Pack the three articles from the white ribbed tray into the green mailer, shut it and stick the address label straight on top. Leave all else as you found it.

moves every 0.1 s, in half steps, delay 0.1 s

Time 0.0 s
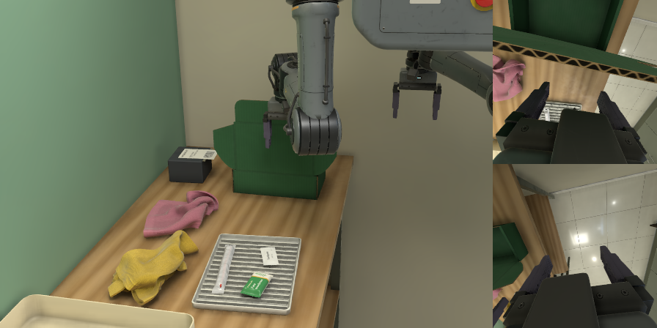C523 R612633644500600500597500475094e640595559 L523645626500600500597500475094e530601536

hold
R501488502506500499500
R502470503516500496500
R502446508530500492500
R504424511541500488500
R503424510540500489500
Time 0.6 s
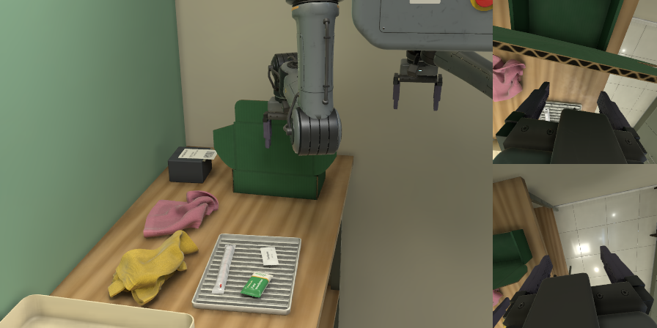C523 R612624645504598517597500475094e645596558 L523645626500600500597500475094e530601536

R502442508530500492500
R500466504519500496500
R499486503
R500498500
R500500500500500500500
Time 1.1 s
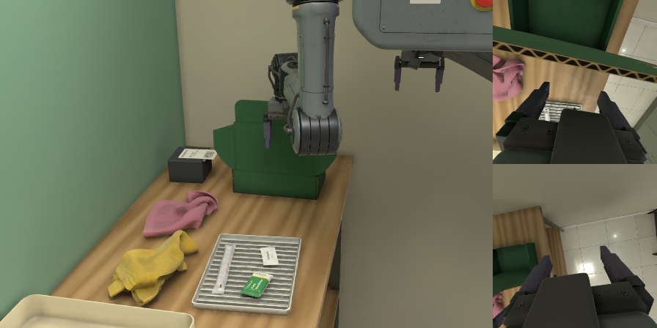C523 R613613646509593536597500475094e658596559 L523645626500600500597500475094e530601536

hold
B501501503
B504505512
B508510524
B512515536
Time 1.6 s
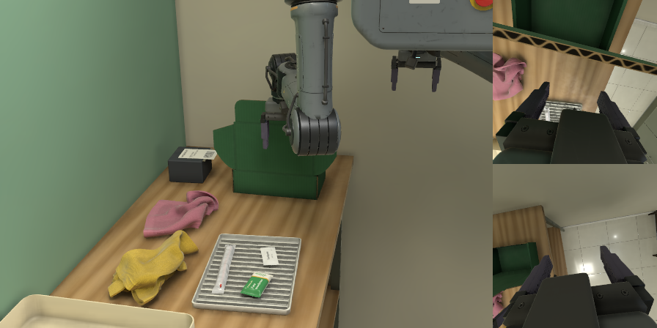C523 R609613648509593536597500477094e657596561 L520645626500600500597500477094e529601536

B516520547
R498500501 B519524556
B521527564
B522530570
B523532573
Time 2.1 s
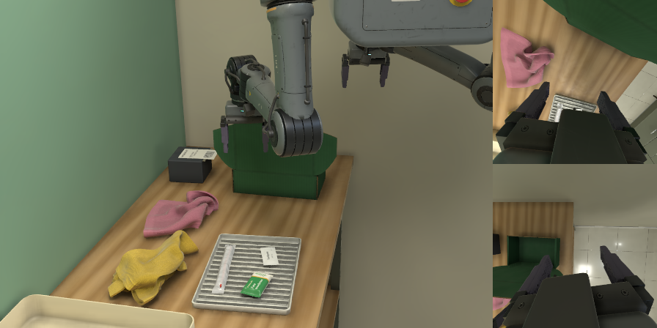C523 R574613662501593538600500497094e641596585 L491645622500600500600500498094e520601536

B524532575
B524532576
B524532574
B522530569
B520527563
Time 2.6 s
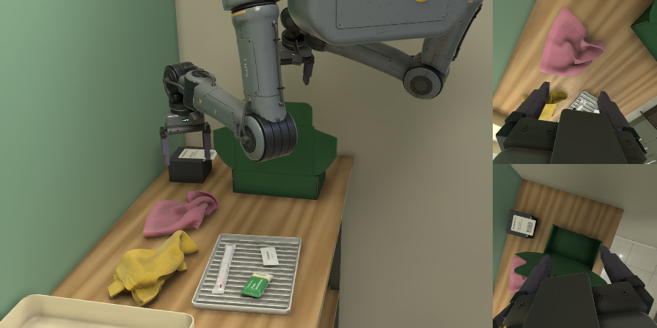C523 R522613669490593536597500526094e608595614 L454645607500600500597500526094e506601533

B518523556
B516520547
B512515537
B508510525
B505505513
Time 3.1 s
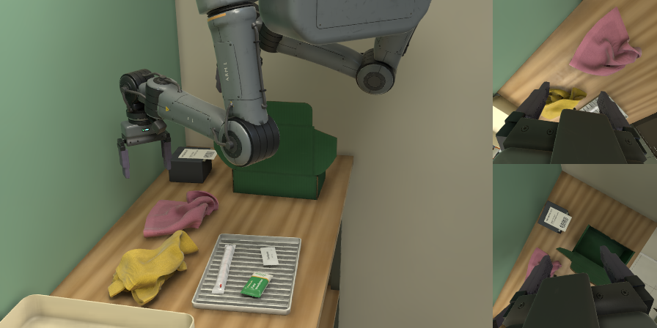C523 R488613665484593534590500543094e581595628 L433645592500600500590500543094e497601528

hold
hold
hold
hold
hold
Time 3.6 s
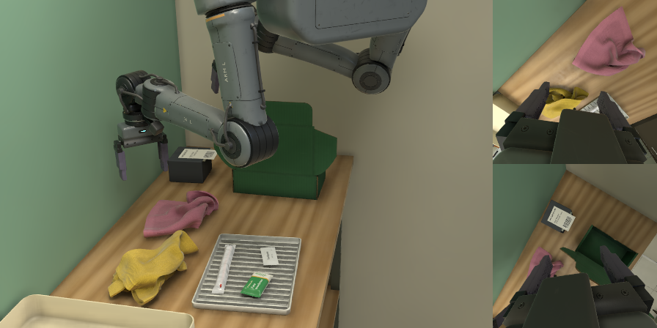C523 R486613665483593534590500544094e578596629 L432645591500600500590500545094e496601528

hold
R510522510498490497460 L526510490500504500462
R522546522493480492460 L556522477500508500500
R536572530489470488460 L588536464500512500500
R541588539488462486500 L603542458500516500500
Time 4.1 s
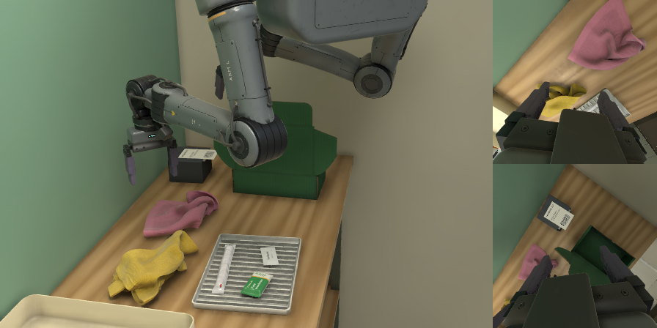C523 R489620668484595528584498553094e579597625 L440649587500600500591500541094e500600523

R545596543489458485500 L611544456500518500500
R549596546488456484460 L612544455500518500500
R547596547488456484471 L611544456502518499500
R545594546487458485500 L610544458502516499500
R547594547487458485500 L613544459501516497500
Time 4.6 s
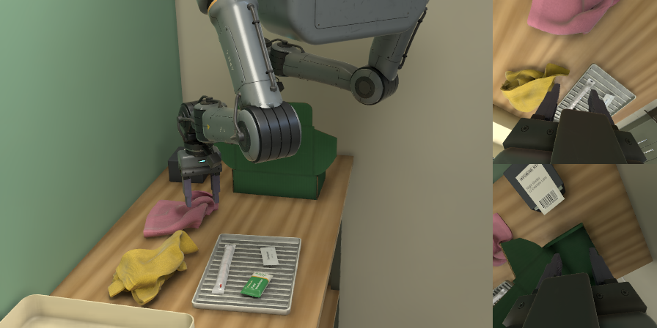C523 R502647680490599511556496583054e576600615 L471661575499600500597501525056e505586496

R544588544489460485500 L612544457499518498500
R539570536491468489500 L614544458500518500500e372494490
R529548527493478492500 L604542457500516500500e404508518
R515526514497488495500 L589536463499514498500e446514526
L563526473500510500500e475514521
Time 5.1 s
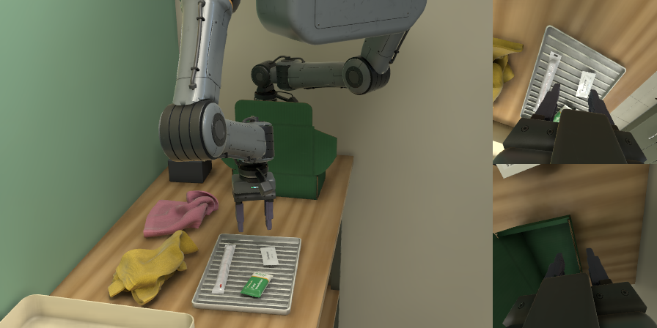C523 R512666690500600500528500596044e573596625 L501673563500600500600500509056e473582487

L533512486500506500500e494508510
Le500502500
L500500500
R500500500
R502504499
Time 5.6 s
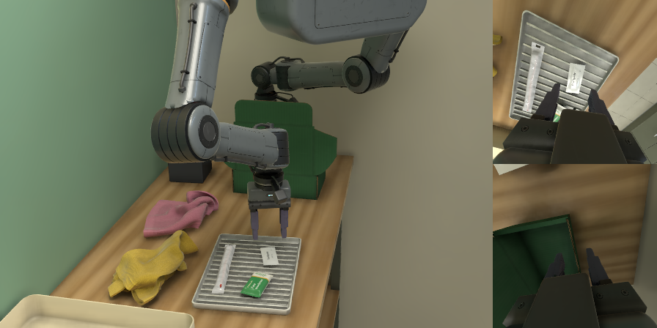C523 R512667690500600500528500596044e573595626 L507675561499600500600501506056e470584490

R502526499
R500548500
R500554500
R500550500
R500530500
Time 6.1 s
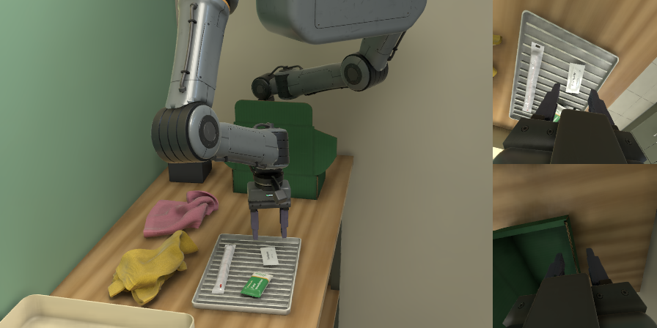C523 R512677690500600500528500596044e572594629 L507675561500600500600500506056e470584490

R500510500
hold
R500500500500500500460
R500500500500500500460
R500500500500500500460
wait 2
R500500500500500500471
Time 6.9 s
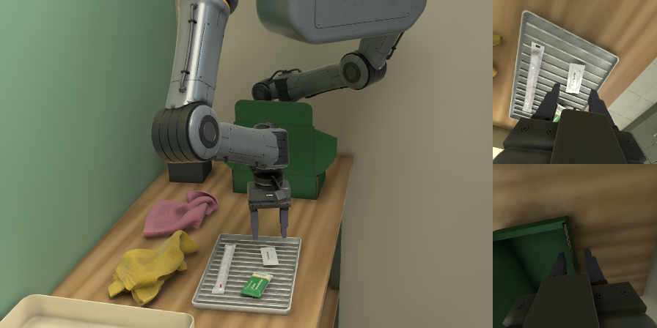C523 R512679690500600500528500596029e572594630 L507675561500600500600500506056e470584490

hold
hold
hold
hold
hold
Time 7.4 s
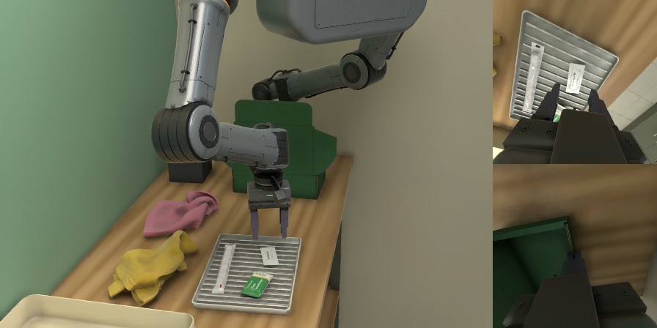C523 R512679690500600500528500596003e572594630 L507675561500600500600500506056e470584490

hold
R511500499500516500500
R520500495500534500500
R533500488500552500500
R538500485500564500500
R543500478500568500500
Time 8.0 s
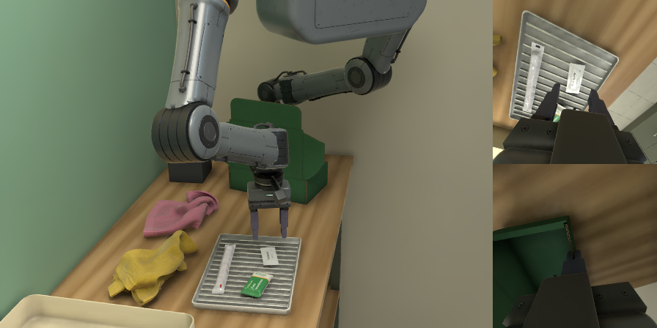C523 R517679688500600500555500583003e574596626 L507675561500600500600500506056e470584490

R542500472500568500500
R538500462500566500500
R535500457500566500500
R533500449500568500500
R528500445500568500500
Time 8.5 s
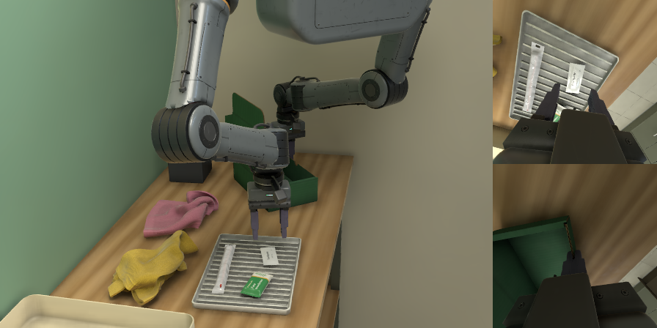C523 R528679679500600500595500532003e581601611 L507675561500600500600500506056e470584490

R523502439500566500500
R516500436500566500500
R512500431500566500500
R505500428500566500500
R497502426500566500500
